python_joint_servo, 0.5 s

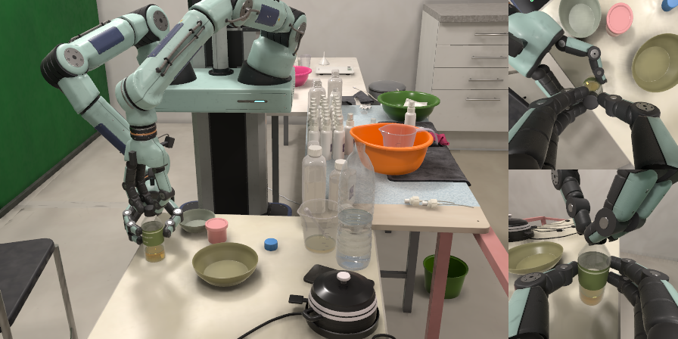R joints 20 85 15 108 8 -92 77, 694 -65 72, 94 24 -26, 24 -97 0, 43, tips 0 -33 176, 15 32 177, -15 33 177. L joints -21 75 0 57 -41 67 -103, 699 -58 148, 0 0 -100, 49 87 0, 15, tips 0 18 176, 15 -16 177, -15 -22 178. Torso joints 451. Camera 1835 325 737, -91 -11 -39, -11 99 -3
right.servo_j([0.347, 1.487, 0.270, 1.886, 0.141, -1.610, 1.345])
right.gripper.move(0.043)
right.move_thumb(0.000, -0.033, 0.176)
right.move_index(0.015, 0.032, 0.177)
right.move_middle(-0.015, 0.033, 0.177)
left.servo_j([-0.371, 1.312, 0.002, 0.995, -0.711, 1.177, -1.797])
left.gripper.move(0.015)
left.move_thumb(0.000, 0.018, 0.176)
left.move_index(0.015, -0.016, 0.177)
left.move_middle(-0.015, -0.022, 0.178)
torso.move(0.451)

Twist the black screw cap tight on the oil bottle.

right.servo_j([0.345, 1.487, 0.268, 1.885, 0.139, -1.608, 1.343])
right.gripper.move(0.029)
right.move_thumb(0.000, 0.001, 0.163)
right.move_index(0.015, 0.004, 0.168)
right.move_middle(-0.015, 0.006, 0.169)
left.servo_j([-0.342, 1.319, 0.066, 0.981, -0.794, 1.204, -2.199])
left.gripper.move(0.000)
left.move_thumb(0.000, -0.013, 0.160)
left.move_index(0.015, 0.005, 0.167)
left.move_middle(-0.015, 0.006, 0.166)
